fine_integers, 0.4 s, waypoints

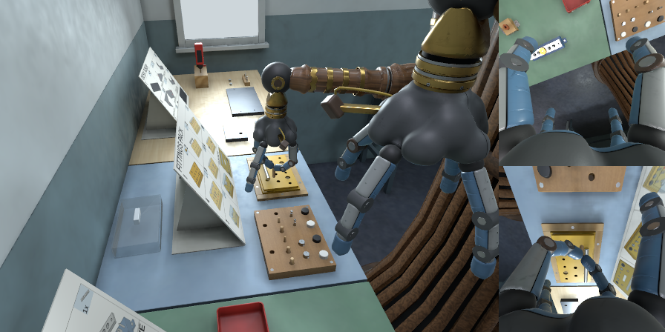R 480 -279 92, 1 0 -100, 60 -80 0, 2, tips 0 -11 163, 127 0 171, 0 11 164, -127 0 171. L 491 239 362, 0 -1 -100, 26 -97 0, 195, tips 0 110 179, 110 0 179, 0 -110 179, -110 0 179. Base. Camera 785 516 672, -23 -80 -56, -96 28 -2
47984,-27946,9210,-29811,-9875,-103,226,0,-1075,16342,12709,2,17128,10,1111,16383,-12696,2,17116,49119,23933,36233,31095,4122,-59,19540,0,10975,17883,10979,0,17881,-1,-10979,17881,-10983,2,17879,0,0,0

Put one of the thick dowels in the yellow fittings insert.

44409,-39474,8899,-29867,-9862,16,47,0,-687,16060,12698,2,17137,-2,514,15984,-12665,2,17134,49112,23921,36240,31102,4122,-57,19540,0,10975,17883,10979,0,17881,-1,-10979,17881,-10984,2,17879,21,-4,-2
